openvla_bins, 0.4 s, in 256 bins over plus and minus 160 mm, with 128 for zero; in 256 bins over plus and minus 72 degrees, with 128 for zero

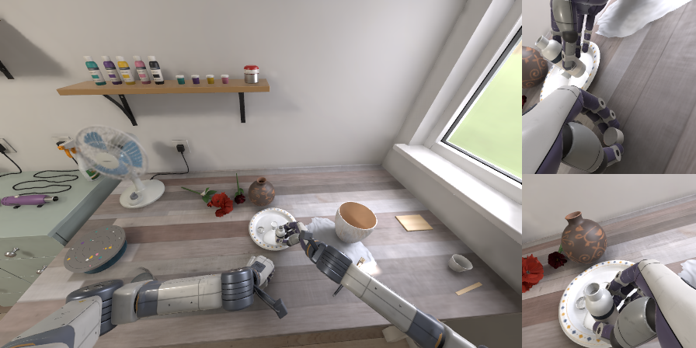R 75 229 648, -73 33 59, 33 -59 74, 27, tips 15 25 124, 21 67 126, 3 67 125, -12 60 121, -28 62 109. L 10 359 578, 0 79 61, -48 54 -69, 17, tips 15 -30 124, 24 -61 125, 6 -63 125, -10 -40 61, -21 -40 55. Base. Head 4 38. Camera 660, 0 -79 -62

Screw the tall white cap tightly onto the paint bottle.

124 164 106 127 127 129 31 128 128 128 128 128 128 128 128 128 128 128 128 128 128 128 137 85 115 129 119 121 6 128 128 128 128 128 128 128 128 128 128 127 126 127 127 126 128 128 128 128 128
